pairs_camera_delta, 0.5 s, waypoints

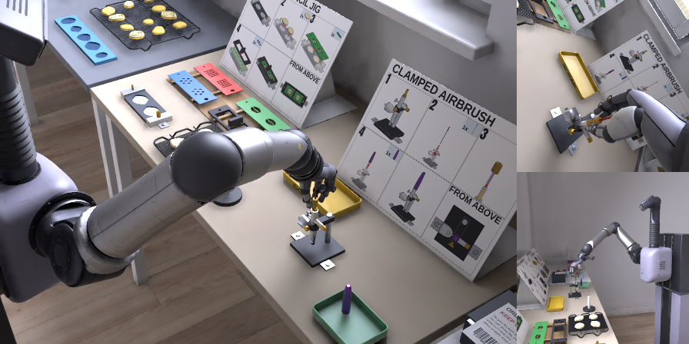R 108 53 1305, 1 80 60, 64 -47 62, 15, tips 13 26 104, 20 53 106, 5 54 106, -8 33 55. Base. Camera 972, -1 -80 -61

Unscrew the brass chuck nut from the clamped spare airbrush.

position x=+2 y=-1 z=-1 rotation rx=+0.9 ry=+50.3 rz=+37.8 grip=+1 thumb thumb_x=+0 thumb_y=+0 thumb_z=+0 index index_x=+0 index_y=+0 index_z=+0 middle middle_x=+0 middle_y=+0 middle_z=+0 ring ring_x=+0 ring_y=+0 ring_z=+0
